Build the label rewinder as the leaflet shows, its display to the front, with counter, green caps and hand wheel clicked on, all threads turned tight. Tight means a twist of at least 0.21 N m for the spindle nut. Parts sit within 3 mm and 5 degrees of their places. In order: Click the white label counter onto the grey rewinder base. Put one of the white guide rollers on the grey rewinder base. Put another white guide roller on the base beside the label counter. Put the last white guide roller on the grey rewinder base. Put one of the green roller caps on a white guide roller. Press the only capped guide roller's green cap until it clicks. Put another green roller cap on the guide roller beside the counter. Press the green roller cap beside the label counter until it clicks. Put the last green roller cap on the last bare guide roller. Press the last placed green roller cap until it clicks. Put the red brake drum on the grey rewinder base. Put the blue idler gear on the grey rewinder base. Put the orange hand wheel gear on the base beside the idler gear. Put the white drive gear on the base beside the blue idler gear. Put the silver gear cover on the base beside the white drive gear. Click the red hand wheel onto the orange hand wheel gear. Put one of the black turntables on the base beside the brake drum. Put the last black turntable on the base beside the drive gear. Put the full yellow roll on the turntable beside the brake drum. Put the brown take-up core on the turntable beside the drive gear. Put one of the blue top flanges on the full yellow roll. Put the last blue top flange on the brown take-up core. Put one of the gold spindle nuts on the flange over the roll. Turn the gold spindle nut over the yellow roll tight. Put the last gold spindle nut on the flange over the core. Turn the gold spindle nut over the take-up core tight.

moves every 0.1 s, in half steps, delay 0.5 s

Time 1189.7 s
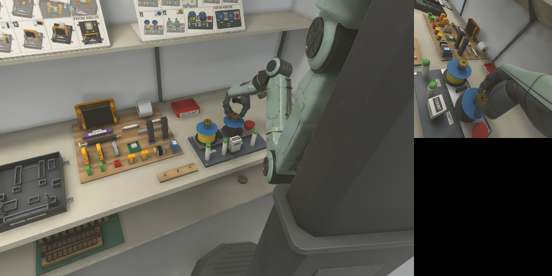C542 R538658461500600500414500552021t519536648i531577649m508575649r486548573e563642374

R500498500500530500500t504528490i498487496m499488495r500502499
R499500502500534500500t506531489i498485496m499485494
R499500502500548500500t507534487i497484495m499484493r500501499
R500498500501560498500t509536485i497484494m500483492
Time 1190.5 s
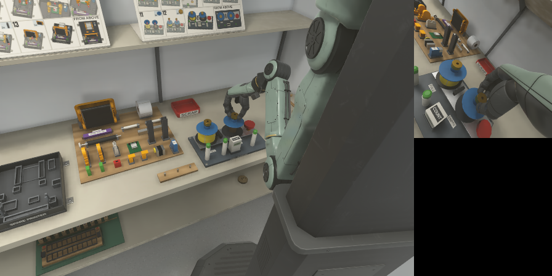C542 R538658461500600499432500573020t515536648i531575649m507575650r486552568e562643366

R500498500501528498500t522535486
R496498499
Rt521534486i497482494m500488495
Rt520534486i497481493m500492496
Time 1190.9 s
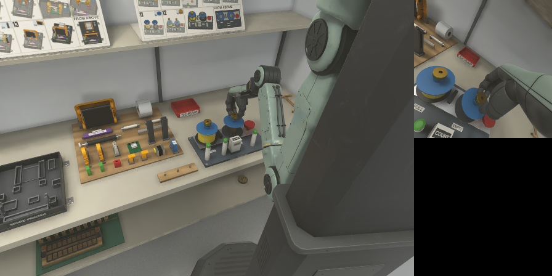C542 R538659461499600499473501596017t509538647i532575649m508574649r486552567e562644359

Rt515526491i497484495m500496498
Rt505509498i499495498m500499499
Rt499500500i499500500m500501500
Rt500499500i500501500
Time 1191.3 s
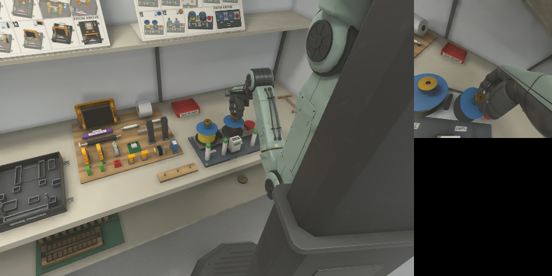C542 R540659461500600500490500599014t512539647i531577650m507567646r486552567e562644358

Rm500501500
Rt501500500i500501500m500502500
Rt502498500i500503500m500504500
Rt504493500i500507500m501512501r500499503
Rt508488501i500510500m502519503r500499506
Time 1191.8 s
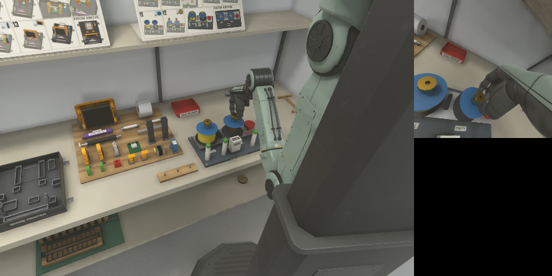C542 R540659461500600500490500599016t511538647i531578650m507567647r486552567e562644358

Rt508489501i500507500m502518502r500499506
Rt505495501i499502500m501508502r500499507
R503500499t501500501i499499500m500500501r500499506
Rt500502500i500498500r500498505
hold
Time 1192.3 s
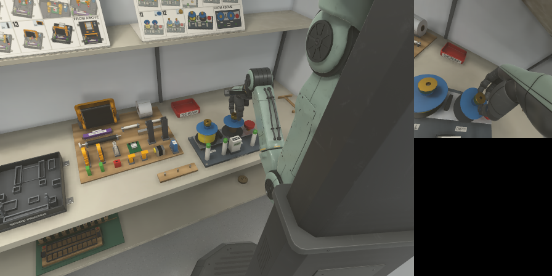C542 R539658461500600501490499599025t512533647i531582650m507574647r486551568e562644358

Ri500499500
hold
R500500500
hold
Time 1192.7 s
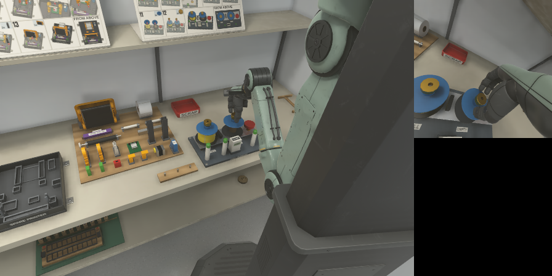C542 R539658461500600500489500599044t519525649i530587650m508588650r486550578e562644358

hold
R497502508
R492504516500498500500
R477504520500488500500
R462502525500478500500
R465500534500472500500
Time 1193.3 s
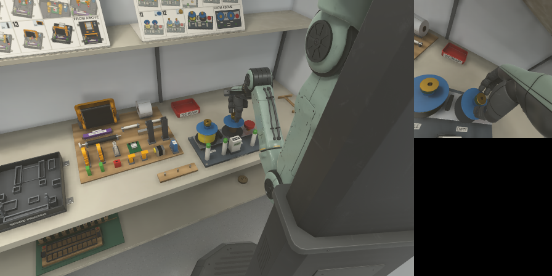C542 R539658461500600500489500599041t519526648i531586650m508587650r486548579e562644358

R481500543500472500500t500507500
R506498541500472500500t498510499
R525500527500470500500t496507499
R538500509502470501500t490506499
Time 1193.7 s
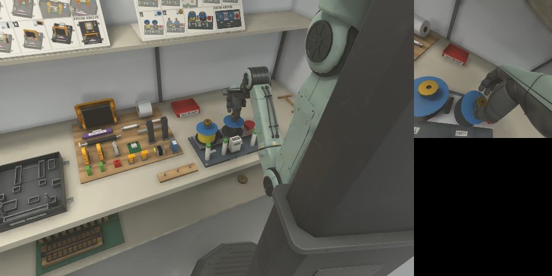C542 R535659464500600500483500599046t519521649i531586650m508587650r486548579e561644363

R541502487502470501500t489497500
R529504464500470500500t489490501
R509506451498470499500t492484502
R482504452500470500500t500483503
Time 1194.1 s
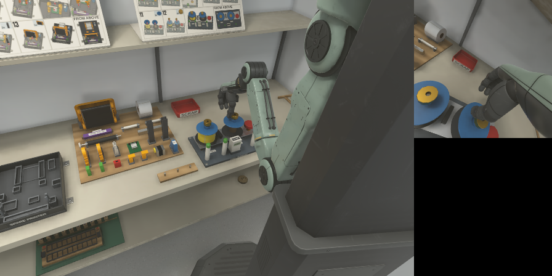C542 R531659470500600499465501594043t528524649i531586650m508587650r486548579e560643370

R461502461500472500500t505487503
R450500481499472502500t511494502
R452500506499472502500t511502501
R468500526500472500500t508508500
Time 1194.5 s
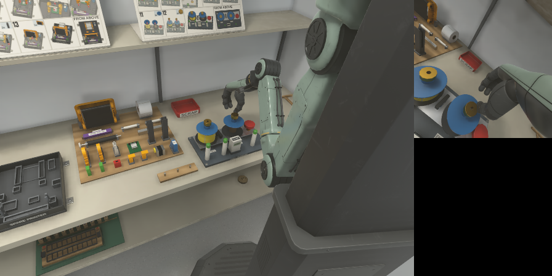C542 R538659468500600500443500582030t512538646i531586650m508587650r486548579e562643370

R487500537500472500500t503514499
R511500537500476500500t496515499
R529498532502482501500t493517499
R541498518t485519499
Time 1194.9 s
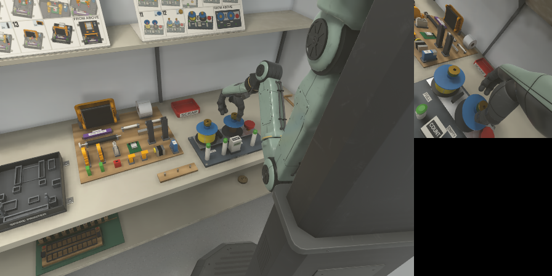C542 R530659462500600500427500568055t517513650i531586650m508587650r486548579e561643371

R545500504t479516499
R542500485t474511499
R535498473t471503500
R528496480t470493501
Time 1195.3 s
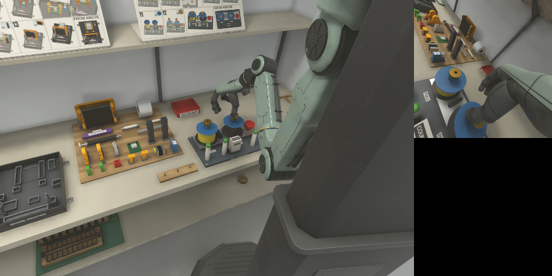C542 R529659466501600499416501554052t540515649i531586650m508587650r486548579e561641380

R526498494t472484503
Rt469480503
R516502508t466477501
Rt479489498
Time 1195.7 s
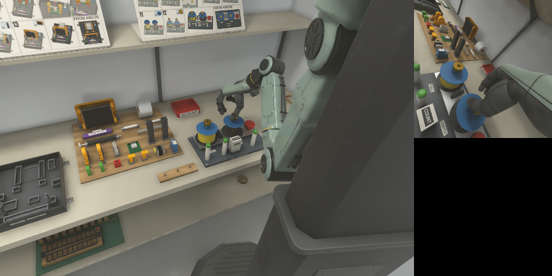C542 R534659462500600500415500553025t540542645i531586650m508587650r486548579e562642374

R497500501t508497502
Rt518502503
Rt518504502
R501500498
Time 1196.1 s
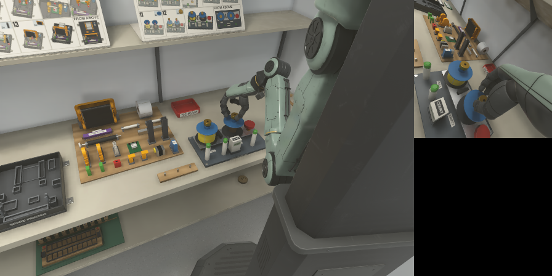C542 R538658460500600500415500553038t510529647i531586650m508587650r486548579e563642374

R499500497
hold
hold
hold
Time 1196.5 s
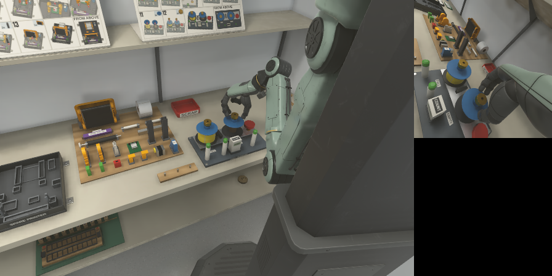C542 R538658461500600500415500552043t514524649i531586650m508587650r486548579e563642374

hold
Rt500503500i500497500m500496500
Rt500505500i500495500m500495500
Ri500495500m500494500
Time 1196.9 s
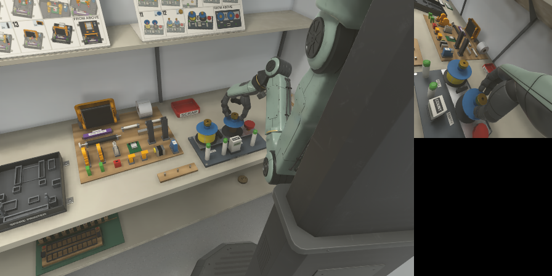C542 R538658460500600500414500552042t519526649i531586650m508587650r486548579e563642374

Rt500504500i500495500m500494500
Rt500504500i500495500m500494500
Rt500504500i500495500m500494500
Rt500499500i500495500m500498500
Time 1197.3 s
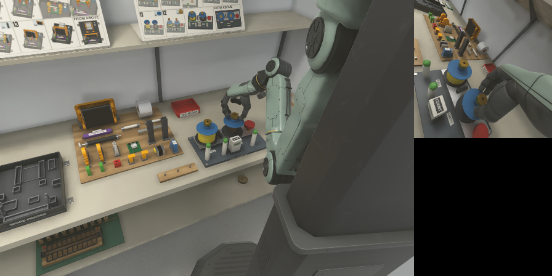C542 R538658460500600500414500552038t519527649i531585650m508584650r486548579e563642374

Rt500499500i500495500m500500499
Rt500502500i500499500m500498499
Rt501516496i499495498m500491497r500500499
Rt503527492i498489496m499486495r500500496
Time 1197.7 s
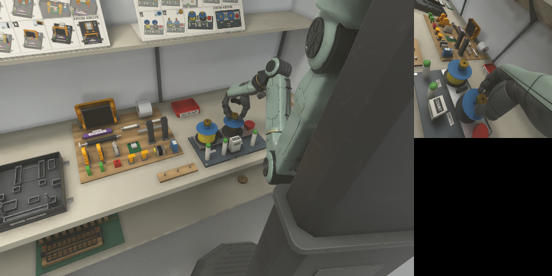C542 R538658460500600500414500552028t519531649i531579650m508578650r486548579e563642374

Rt503528491i498488496m499486495
Ri498488496m499486494r500500496
Rr500500497
Rr500500497
Rr500501497
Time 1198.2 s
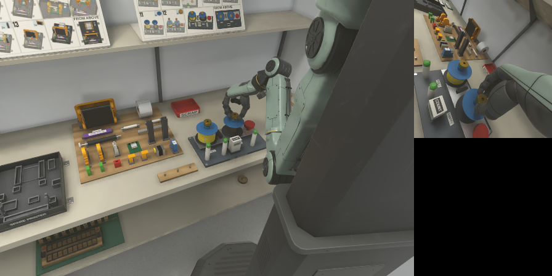C542 R538658460500600500415500552023t520534649i530574650m508576650r486548578e563642374

hold
Rt502526492r500501497
hold
R501498503r500501497
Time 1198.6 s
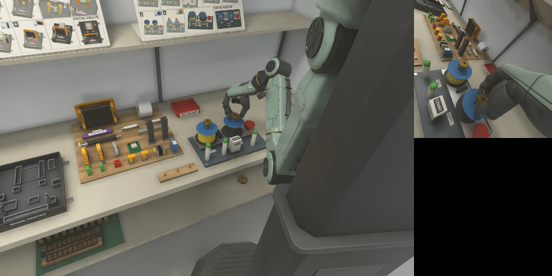C542 R538658460500600500415500552022t520534648i530574650m508576650r486548573e563642374

hold
Rt501528490i498487495m499486494r500502499
Rt502532489i498485495m499484494
Rt502535486i498484494m499482492
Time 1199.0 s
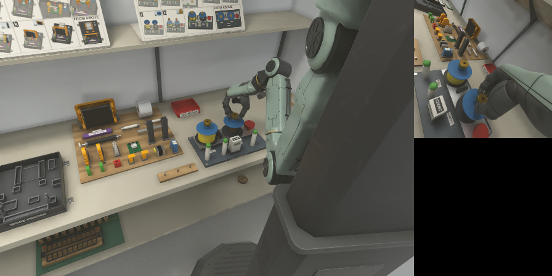C542 R538658460500600500415500552022t520534649i530574650m508576650r486550570e563642374

R501498503500502500500t502537486i498483494
R502498501500512500500m499482492r500500499
R500498500500524500500
R499498502500532500500
R501498503500534500500
R502498501501548498500t505533487i497487495m500482492
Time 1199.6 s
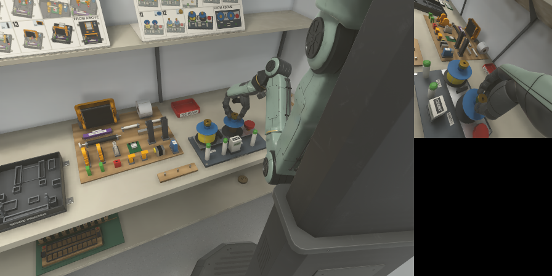C542 R538658460500600500415500552021t520534648i531574650m508575650r486552568e563642374

R502498501501562498500t507536486i497486495m500480491
R503498502503566499500t509536486
R505498503503566499500t511535486i498488495m498477490
R508498503501560498500t515535486
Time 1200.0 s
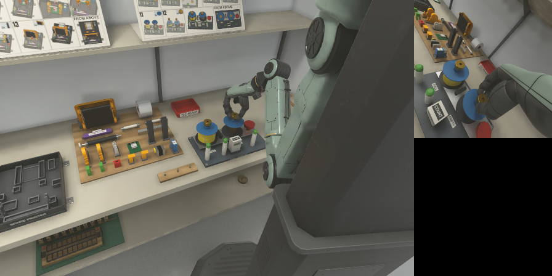C542 R537658460500600499426501567020t517535648i531572649m507576650r486552567e562643369

R508498503500550500500i498491496m497474489
R508498503500530500500t519534487
hold
Rt522534487i496490496m497474488
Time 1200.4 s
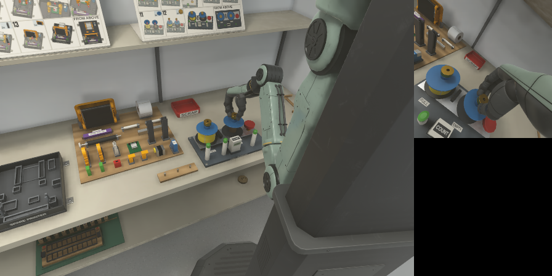C542 R537658460500600500461500592019t510536647i530568648m510579651r486552567e562644359

hold
Rt518527491i497492497m497480491
Rt506509498i499497499m498493498
Rt499500500i501500500m500500501
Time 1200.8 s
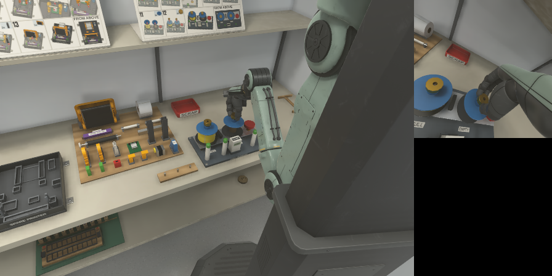C542 R537659460499600500487500599017t508538647i532568648m510579651r486552567e562644358

R506498502t500499500i500501500m501501500
hold
Rt501500500i499501500m500501499
Rt501498500i499503500m500503500
Rt505494501i499509500m499505499r500499504
Rt510490501i499514500m499507499r500499506
Rt509492501i498515500m498504499r500499506
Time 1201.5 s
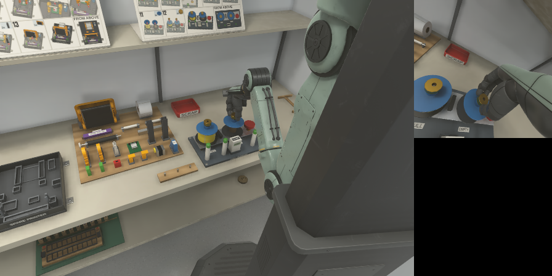C542 R537658460500600500488500599021t507535647i533569649m510581652r486552567e562644358

Rt506496501i499508501m499501500r500499507
Ri499501501m499499500r500499506
Rt502501501r500498505
Rt501501500
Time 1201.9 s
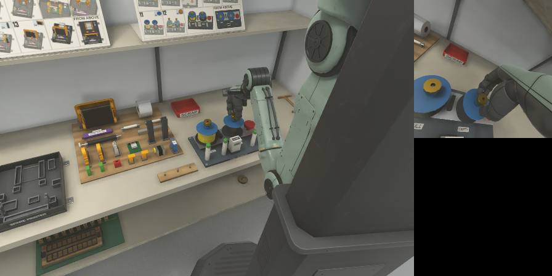C542 R538658460500600500489500599031t510531647i532577649m510585651r486551569e562644358

hold
hold
R500500500500486500500
R500500500500472500500
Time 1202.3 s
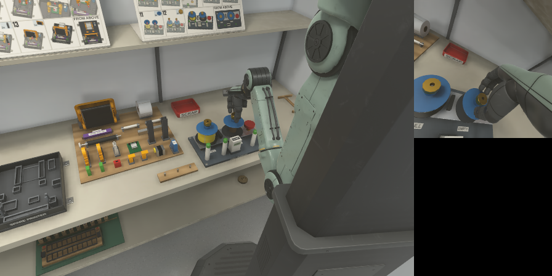C542 R538658460500600500489500599043t518525649i531587650m509587650r486549578e562644358

R502500501500466500500
R502500501500466500500
R500500500500466500500
R500500500500466500500
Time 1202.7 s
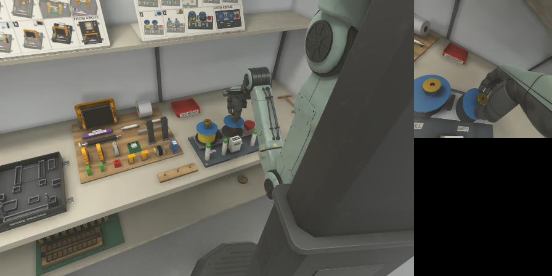C542 R538658460500600500485500599042t519526649i531586650m508587650r486548579e562644358

R500500500500466500500
R500500500500466500500
R500500500500466500500
R500500500500466500500
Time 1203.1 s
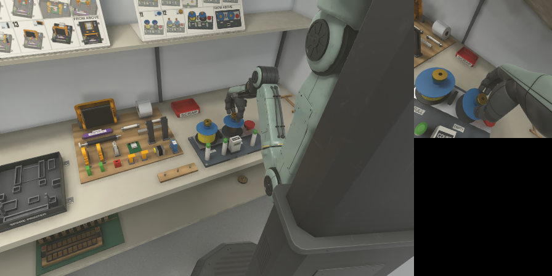C542 R538658460500600500460500592042t519526649i531586650m508587650r486548579e562644361

R500498500499466502500
R500498500499466502500
R500500500498466499500
R502500501498470499500
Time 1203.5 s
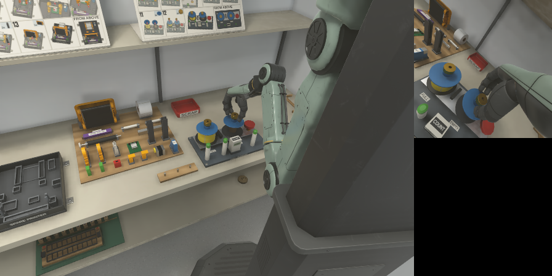C542 R538658460501600500437500578042t519526649i531586650m508587650r486548579e562643365

R503500502500482500500
R503500502
hold
hold
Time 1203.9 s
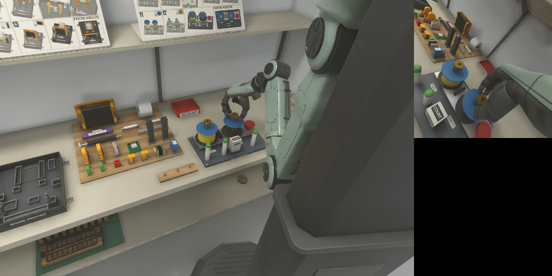C542 R538658460500600500419500558042t519526649i531586650m508587650r486548579e563643372

hold
Rt501503500i500496500m500495499
Rt501504500i500495500m500494499
Rt500504500i500495500m500494500
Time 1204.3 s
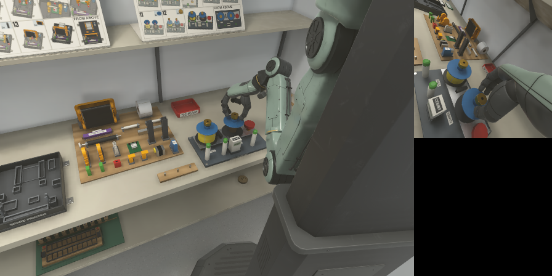C542 R538658461500600500414500551042t519526649i531586650m508587650r486548579e563642374

Rt500504500i500495500m500495500
Rt500504500i500495500m500495500
Rt500504500i500495500m500495500
Rt500499500i500495500m500495500
Rt500499500i500497500m500500499
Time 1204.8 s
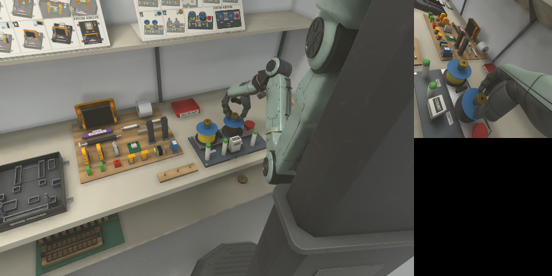C542 R538658461500600500414500552033t520530649i531582650m508581650r486548579e563642374

Rt501514497i499494498m499494497r500500499
Rt503528491i498487495m499488494r500500497
Rt504538486i497482493m499483493r500500496
Rt504536486
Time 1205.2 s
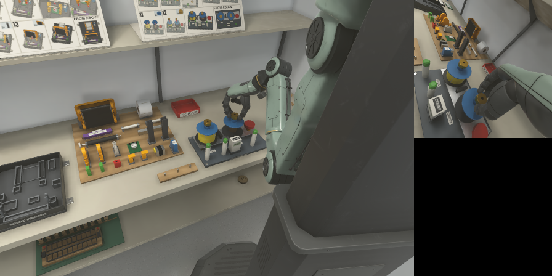C542 R538658461500600500414500552026t519531649i531576650m508576650r486548579e563642374

Ri497481493m499483493r500500497
Rr500500497
Rr500500497
Rr500501497
Rr500501497
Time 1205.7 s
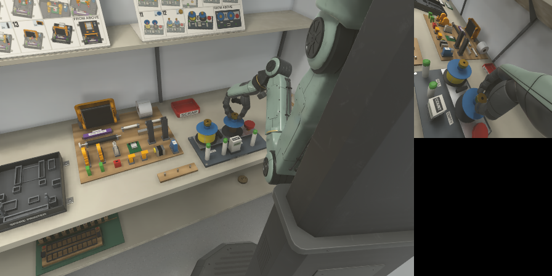C542 R538658460500600500414500552022t519535648i531575650m508575649r486548576e563642374

R500500500500506500500
R500500500500520500500r500501497
R500500500500530500500
R502500501500532500500
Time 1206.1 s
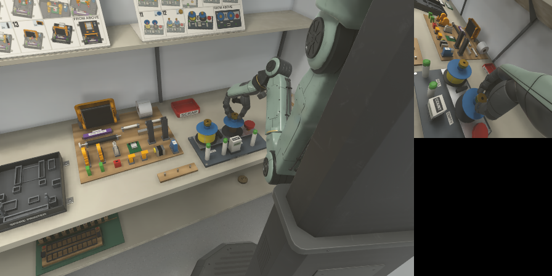C542 R538658460500600500414500552021t519535648i531575650m507575649r486548572e563642374

R502500501500540500500t506536486i497483494m500482492r500502499
R503500502500556500500
R503500502501566498500
R505500503501568498500t510535487i497486495m498479491
